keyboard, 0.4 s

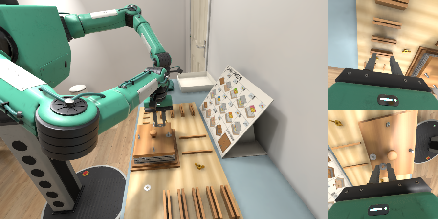R -48 427 603, 0 100 0, -100 0 -5, 22. L -26 437 863, 0 100 0, 5 0 -100, 40. Base. Camera 1360, -4 51 86, 100 7 0

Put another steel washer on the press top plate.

R> a29 f1 w54 x1 L> w1
